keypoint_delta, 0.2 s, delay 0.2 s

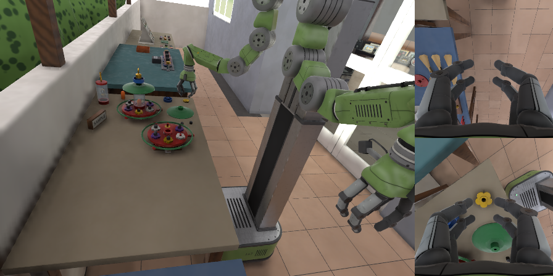R -57 555 1337, 0 100 0, 95 0 -33, 37, tips 19 -26 147, 18 26 146, -18 26 146, -18 -26 146. L 363 341 295, 0 100 0, 99 0 15, 36, tips 18 26 146, 18 -26 146, -18 -26 146, -18 26 146. Base. Camera 611, 7 54 84, 99 -13 0

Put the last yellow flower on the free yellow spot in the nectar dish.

R498504507504500500494500501t500501500i500499500m500500500 L500500500505500500496500499t500500500i500500500m500500500r500500500 B500500500
